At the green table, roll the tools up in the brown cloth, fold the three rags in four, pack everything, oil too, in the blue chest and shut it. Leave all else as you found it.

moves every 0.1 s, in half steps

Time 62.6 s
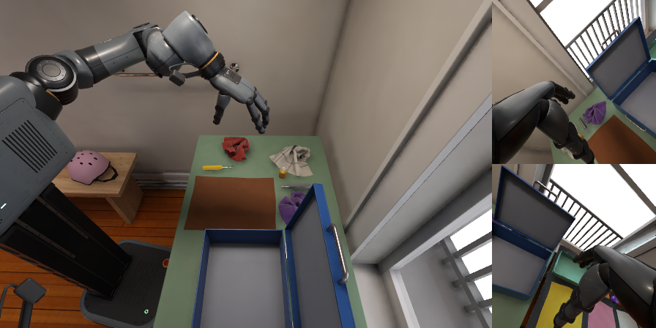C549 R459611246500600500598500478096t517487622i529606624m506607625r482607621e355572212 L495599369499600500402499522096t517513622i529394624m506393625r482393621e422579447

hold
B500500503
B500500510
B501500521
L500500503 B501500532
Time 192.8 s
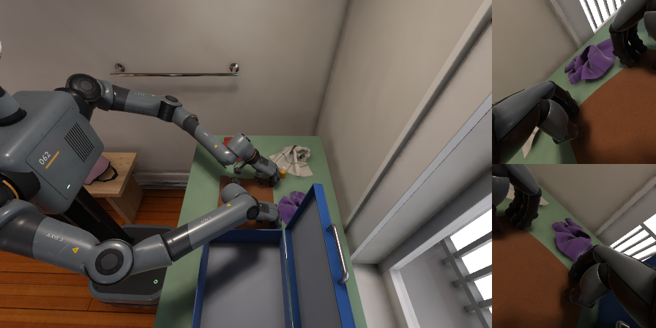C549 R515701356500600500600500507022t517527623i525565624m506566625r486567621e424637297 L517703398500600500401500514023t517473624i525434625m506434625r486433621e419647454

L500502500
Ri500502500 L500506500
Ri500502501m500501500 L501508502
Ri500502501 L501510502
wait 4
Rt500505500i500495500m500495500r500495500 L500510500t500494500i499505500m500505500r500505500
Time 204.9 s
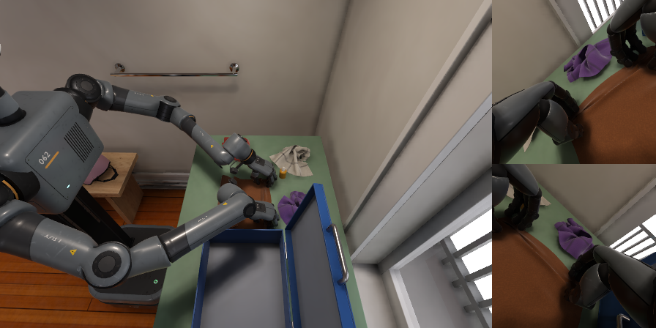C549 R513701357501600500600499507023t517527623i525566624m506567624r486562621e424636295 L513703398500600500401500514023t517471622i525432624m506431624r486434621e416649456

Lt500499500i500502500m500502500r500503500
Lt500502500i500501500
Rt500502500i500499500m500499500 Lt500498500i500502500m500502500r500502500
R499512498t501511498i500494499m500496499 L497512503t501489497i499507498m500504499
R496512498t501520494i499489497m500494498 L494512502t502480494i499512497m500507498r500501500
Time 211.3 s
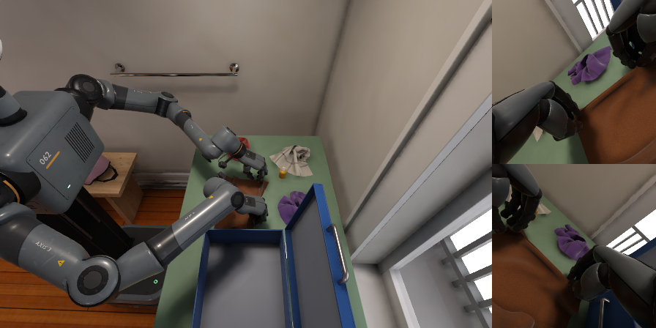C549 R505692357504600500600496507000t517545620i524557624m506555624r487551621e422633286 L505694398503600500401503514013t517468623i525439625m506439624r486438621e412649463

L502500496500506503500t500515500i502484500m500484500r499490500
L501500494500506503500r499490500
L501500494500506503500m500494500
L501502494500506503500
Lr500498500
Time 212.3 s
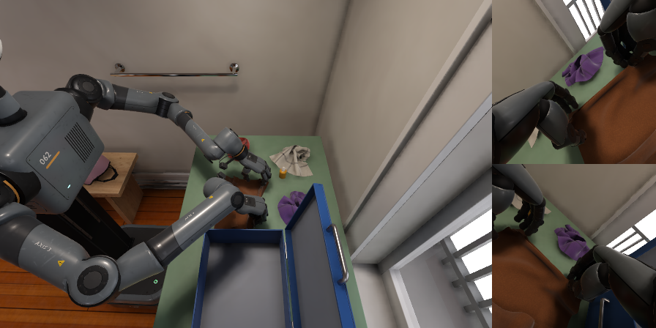C549 R505692357504600500600496507000t517545620i524557624m506555624r487551621e422633286 L506696396500600500402500520044t517483623i526423625m506423624r485423621e413648461

L502518499
L502518499
L502516499
L499512498
L500508500
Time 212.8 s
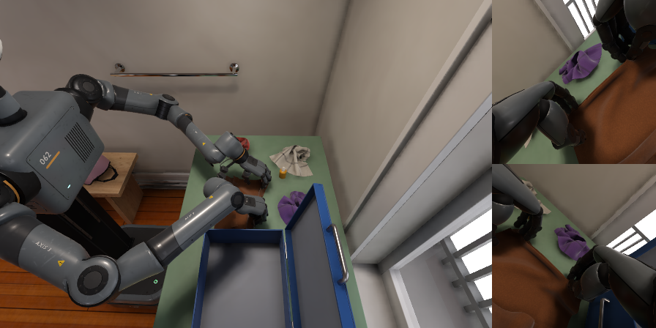C549 R505692357504600500600496507000t517545620i524557624m506555624r487551621e422633286 L506700396500600500402500520044t517483623i526423625m506423624r485423621e413650460

L500504500
L500502500
hold
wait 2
L498502501
L500504500
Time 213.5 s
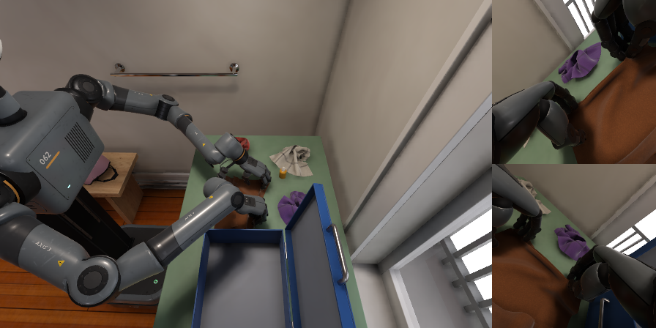C549 R505692357504600500600496507000t517545620i524557624m506555624r487551621e422633286 L506701396500600500402500520044t517483623i526423625m506423624r485423621e413650460

L500506500
L500506500
L500508500
L500508500
L498506501
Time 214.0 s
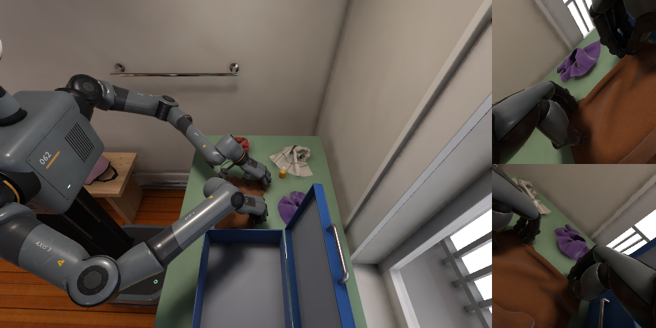C549 R505692357504600500600496507000t517545620i524557624m506555624r487551621e422633286 L506703396500600500402500520044t517483623i526423625m506423624r485423621e413651460

L497506500
L500508500
L500508500
Lt501501501
hold
Lm500500501
hold
Lt501498500i500502500m500502500r500503500
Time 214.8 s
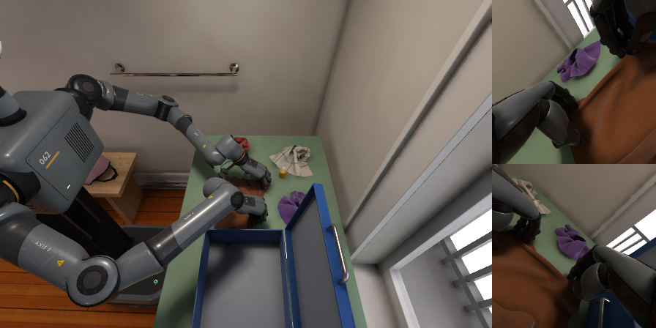C549 R505692357504600500600496507000t517545620i524557624m506555624r487551621e422633287 L506703396500600500402500520044t517483624i526423625m506423625r485423621e413651459

L497508500t500495500i500505500m500505500r500505500
L496508501m500505500r500505500
L496508501t500495500i500505500m500505500r500505500
L496508501t501495500i500505500m500505500r500505500
L496508501t501495500i500505500m500505500r500506500
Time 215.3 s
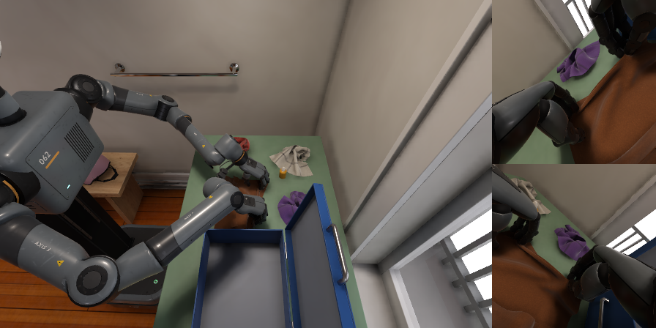C549 R505692357504600500600496507000t517545620i524557624m506555624r487551621e422633287 L505703396500600500402500520034t516480624i526430625m506430625r485430621e412651460

L496508501t501494500i500505500m500505500r500506500
L496508501t501494500i500505500m500505500r501506500
L496508501t501494500i500505500m500505500r501506500
L497508500t501493500i500505500m500505500r501506500
L497508500t501493500i500505500m500505500r501506500
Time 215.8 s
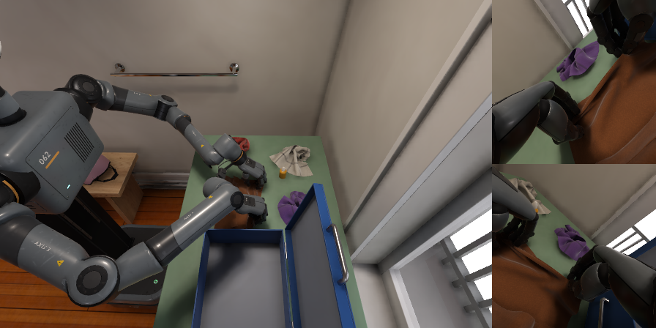C549 R505692357504600500600496507000t517545620i524557624m506555624r487551621e422633287 L504703396500600500402500520021t516475624i525437625m506438625r486440621e412651460

L497508500t501492499i499505500m500505500r501506500
L497508500t501491499i499505500m500505500r501506500
L497508500t502491499i499506500m500505500r501506499
L497506500i499506500m500505500r501506499
L496506501t501493500i499507500m500505500r500505500
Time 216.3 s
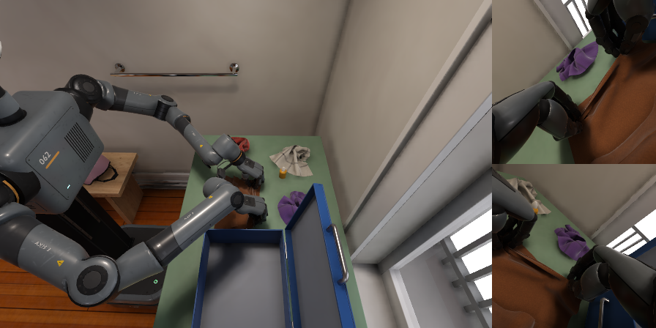C549 R505692357504600500600496507000t517545620i524557624m506555624r487551621e422633287 L503703396500600500402500520005t516467624i524445625m506446625r487449621e411652461

L496508501t501494500i499507499m500505500
Lt500494500m500506500
Lt500493499
Lt500495499m500502499
Lt501489497i500506498m500504498
Lt501484495i499509497m500506497
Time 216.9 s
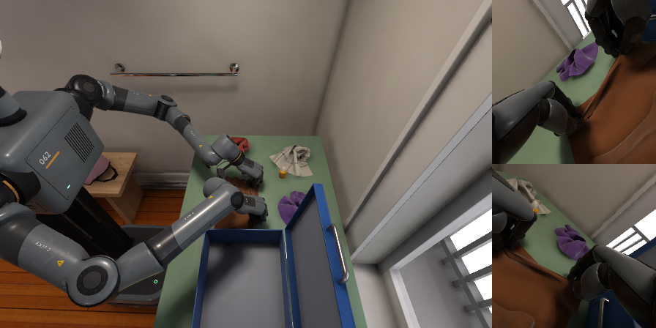C549 R505692357504600500600496507000t517545620i524557624m506555624r487551621e422633286 L503703395501600500402501520000t517463625i524450625m506450626r487452621e411652461

Lt502482494i499510496
hold
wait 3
Li499506497
L503508503t501495498i500496501m500496500r499491502
L505508503t500515500i502477503m500480501r498479502
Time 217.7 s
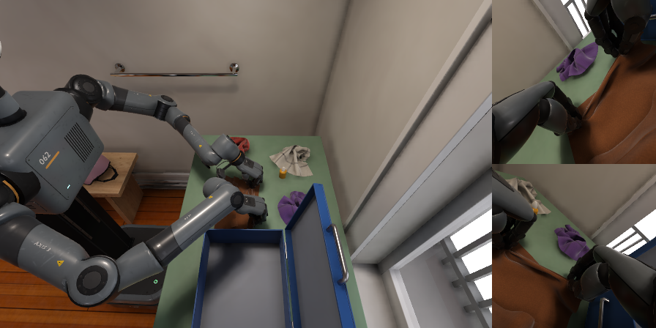C549 R505692357504600500600496507000t517545620i524557624m506555624r487551621e422633287 L503703396501600500402501520000t517461624i524452624m506449625r487450622e411652461

L505508503t500528500i503468502m500470500r497462501
L505508503t500531500i503464500m500467499r497472498
L508508504t500519499i503471497m500475497r499485497
L508508504i502479496m500484497r500495498
L507506502t500504499i501491497m500497500
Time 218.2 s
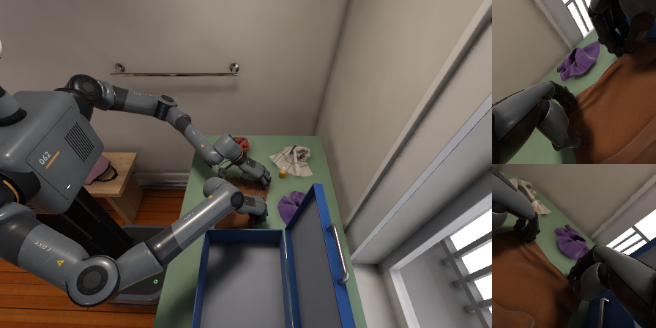C549 R505692357504600500600496507000t517545620i524557624m506555624r487551621e422633286 L505703396500600499402500520066t517492624i528409623m506410623r484415621e411651460

L505506503i500502501m500504502r500499500
L507506505t499501500i499507503
L508504504i499507502
L507504502m500502500
L505504503t499498500i500500499r500502500
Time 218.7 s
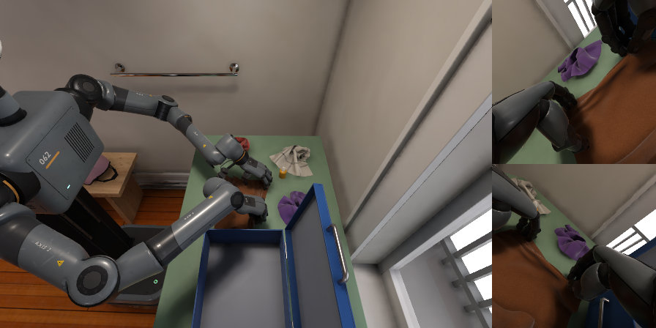C549 R505692357504600500600496507000t517545620i524557624m506555624r487551621e422633286 L506703396500600500402501520064t517495623i527414625m506414624r484414621e412651460

L505504503t500492500i500502500m500501500r500505500
L508504504t500489500i500503500m500502500
L508504504t500491500r500504500
L508502504t500495500m500502500r500503500
L507502502i500501500m500502500r500503500
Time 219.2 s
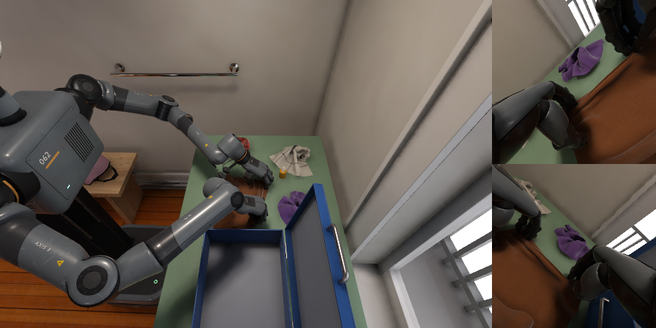C549 R505692357504600500600496507000t517545620i524557624m506555624r487551621e422633286 L508703397500600500402500520055t517488623i527417624m506417624r484420621e413651459

L508502501i500501500r500503500
L510502502
L508502504m500501500r500502500
L507502502
L507502502
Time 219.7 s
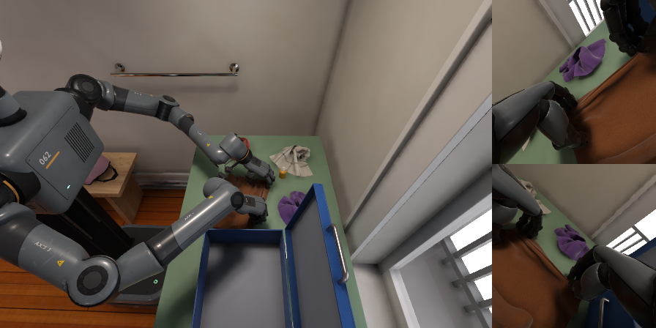C549 R505692357504600500600496507000t517545620i524557624m506555624r487551621e422633287 L510703398500600500402500520053t517488623i527417624m506419624r485423621e414650458

hold
hold
Lt500499500
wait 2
R503502500 L501500502
R506506501 L503498500
R508510501 L503494500
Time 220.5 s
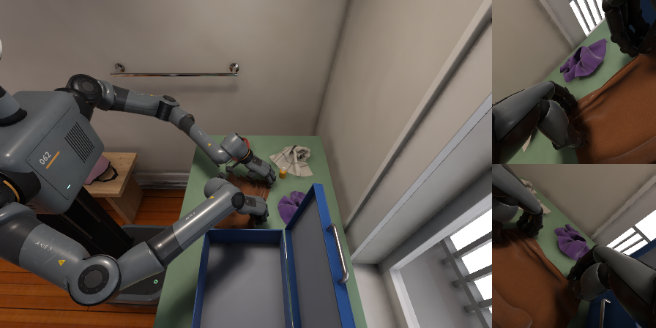C549 R506693357504600500600496507000t517545620i524557624m506555624r487551621e422633287 L510703398500600500402500520052t517487623i527417624m506419624r485423621e414650458

R510512500 L502490499r500501500
R512512498500500503500 L502488499t500506500i500497500m500495500r499491500
R513514500 L502486499
R511514501 L502486499
R511514501 L502488499501498502500
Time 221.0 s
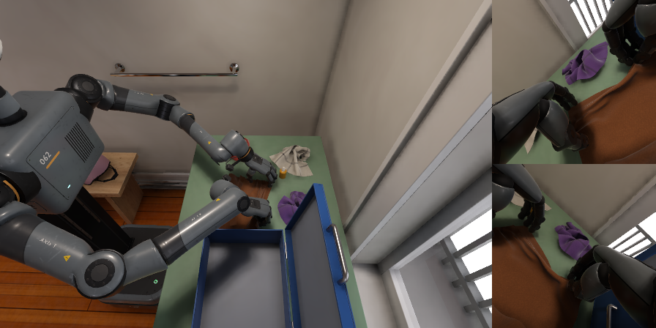C549 R509697357502600500600498507000t517545620i524557624m506555624r487551621e423634290 L511700398500600500402500520061t517492623i527415624m506414624r484415621e415649458

R510510500 L502490499r500499500
R506506501 L502492499
R503504500
hold
L500500500
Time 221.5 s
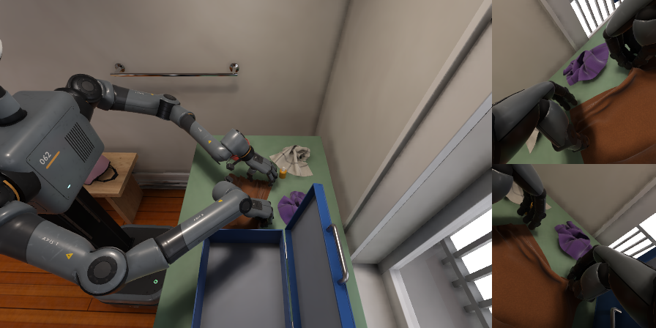C549 R510698357502600500600498507000t517545620i524557624m506555624r487551621e423635292 L511699398500600500402499519062t517493623i527415624m506414624r484414621e416649458

hold
hold
L502500499t500496500i500503500m500503500r500503500
Lt500491500i499509500m500508500r501508500
L502500499499498498500t500498500i500504500m500505500r501506500
L503502497499496498500t500495500i500502500m500501500r500506500
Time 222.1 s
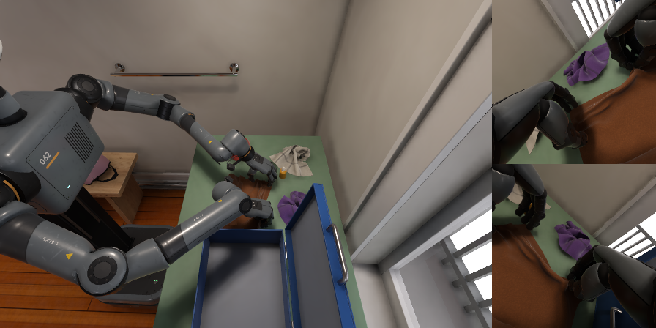C549 R510698357502600500600498507000t517545620i524557624m506555624r487551621e423635292 L512699397500600500402500518051t517488623i527421625m506420624r485421621e416649458

Lt500499500i500502500m500502500r500502500
L502502499t500496500i500505500m500505500r500504500
L500504500t500496500
L500506500t500496500i500503500m500504500r500503500
L498508501t500499500i500501500m500500501
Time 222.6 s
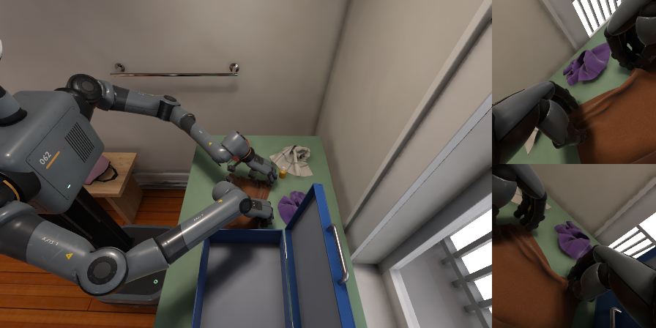C549 R510698357502600500600498507000t517545620i524557624m506555624r487551621e423635292 L512700397500600500402500518041t517483623i526425625m506425624r485425621e416649457

L498510501t500495500i500503500m500501500
L500508500t499499500i500501500m500501500
L500504500t500497500i500501500m500502500
L500502500t499500500i500499500m500501500
hold
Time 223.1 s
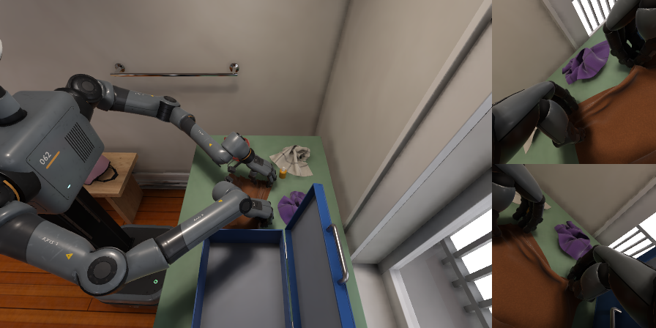C549 R510698357502600500600498507000t517545620i524557624m506555624r487551621e423635292 L512702397500600500402500518038t516480624i526426625m506426625r485426621e415650457

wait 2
Lt501500500
L500504500
L500506500
L500506500
L500506500
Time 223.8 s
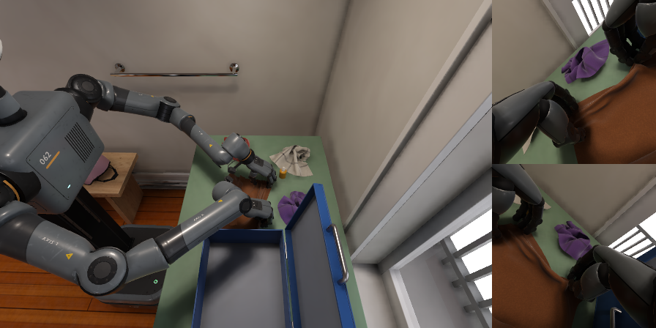C549 R510698357502600500600498507000t517545620i524557624m506555624r487551621e423635292 L512703397500600500402500518038t517480624i526426625m506426625r485426621e415650456

L500506500
L500506500
L500508500
hold
hold
L497508500t500495500i500504500m500505500r500505500
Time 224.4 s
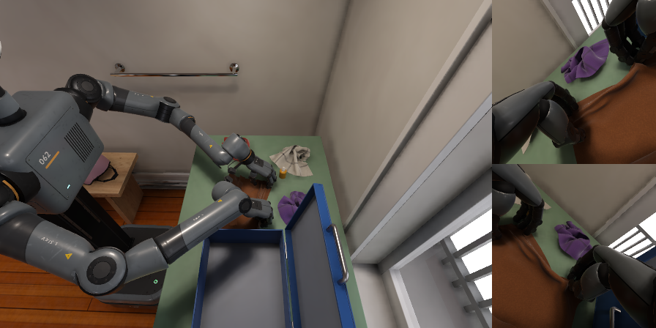C549 R510698357503600500600497507000t517545620i524557624m506555624r487551621e423635292 L512703397500600500402500518038t517481623i526426625m506426625r485426621e415650456

hold
L496508501i500504500m500505500r500505500
L496508501t501495500i500504500m500505500r500505500
L496508501i500504500m500505500r500505500
L496508501t501495500i500504500m500505500r500505500
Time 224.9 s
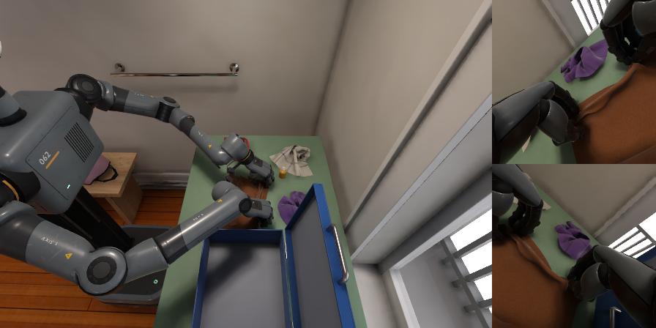C549 R510698357503600500600497507000t517545620i524557624m506555624r487551621e423635292 L511703397500600500402500518027t516477624i525432625m506434625r486434621e415651456

L496510501t501495500i500505500m500505500r500505500
L496508501t501495500i500505500m500505500r500505500
L496508501t501494500i500505500m500505500r500505500
L496510501t501494500i500505500m500505500r500505500
L496510501t501494500i500505500m500505500r500506500
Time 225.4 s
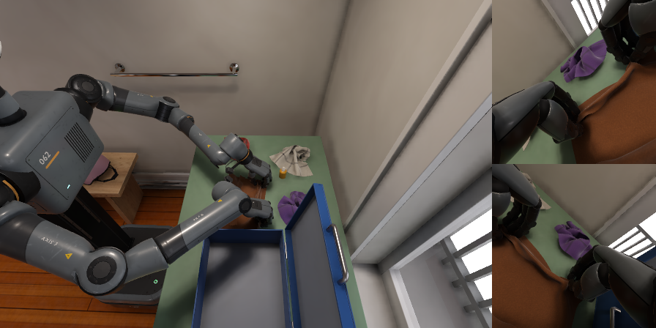C549 R510698357503600500600497507000t517545620i524557624m506555624r487551621e423635292 L510703397500600500402500518015t516472624i525439625m506442625r486442621e414651457

L496508501t501493500i500505500m500505500r500506500
Lt501493500i500505500m500506500r501506500
L497510503t501492500i499505500m500506500r501506500
L497510503t501491499i499506500m500506500r500505500
L498510501t501490499i499506500
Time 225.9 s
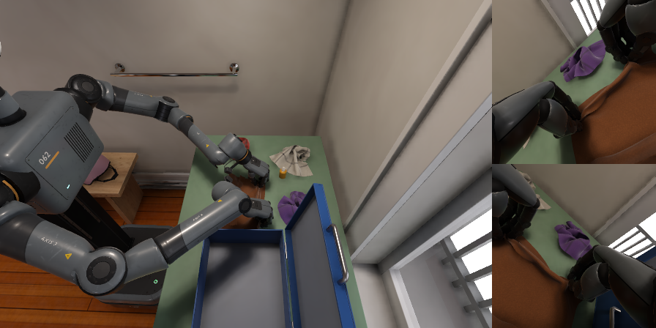C549 R510698357503600500600497507000t517545620i524557624m506555624r487551621e423635292 L509703397500600500402500518001t516466625i524447625m506450625r487451621e414651458

L501508502t501490499i499506499
Lt501490499m500502499
Lt501491498i500502500
Lt502485496i500505498m500504498
Lt503480494i499509497m500506497
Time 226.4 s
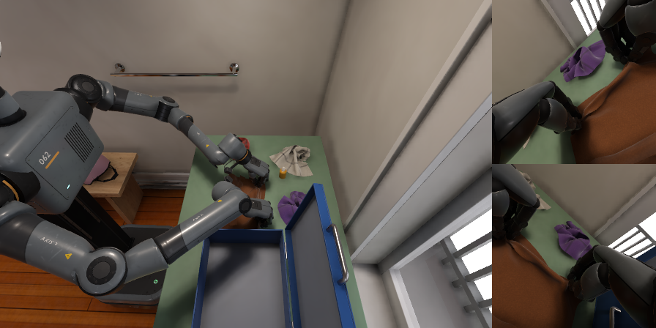C549 R510698357503600500600497507000t517545620i524557624m506555624r487551621e423635292 L509703397500600500402500518000t516463625i524450625m506450626r487452621e414651458

Lt503479493i499510496
hold
hold
R500498500500500503500 L498504501
R500494500 L497502503
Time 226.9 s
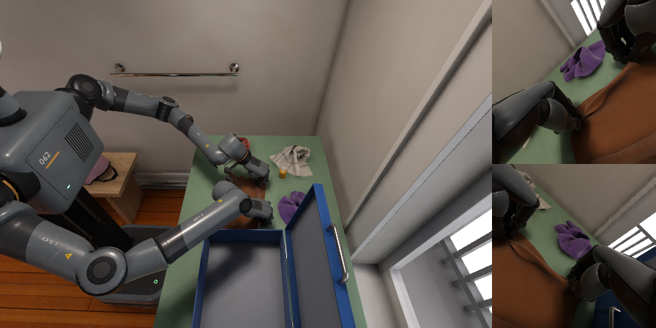C549 R510698357501600500600499507000t517545620i524557624m506555624r487551621e423635292 L509703397500600500402500518000t516463625i524451624m506451626r487452621e414651458

R498490501 L496494501502498499500
R494488502 L494486502
R491486502 L493480501500500497500
R491484502 L493480501
R490486500 L493482501500500497500
